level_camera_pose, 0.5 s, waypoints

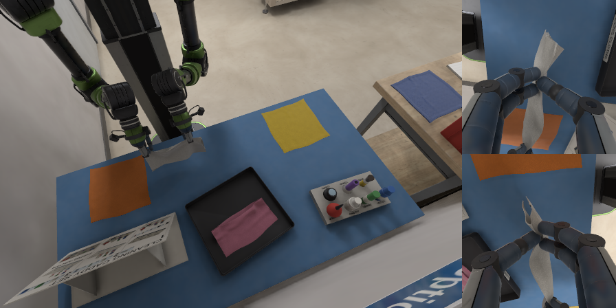R -336 731 410, 0 100 0, -29 0 96, 0, tips 0 -7 143, 12 7 145, -12 7 145. L -187 731 465, -1 100 0, 42 1 -91, 0, tips 0 6 143, 12 -6 145, -12 -7 146. Base. Camera 1738, -2 88 47, 100 3 0
R416683352500600500471500596000t500500500i500500500m500500500 L453683366499600500542501409000t500500500i500500500m500500500 B500500500

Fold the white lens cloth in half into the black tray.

R416682352500600500471500596000t500503499i500497499m500498499 L453682366499600500542500409000t500497499i500502499m500504499
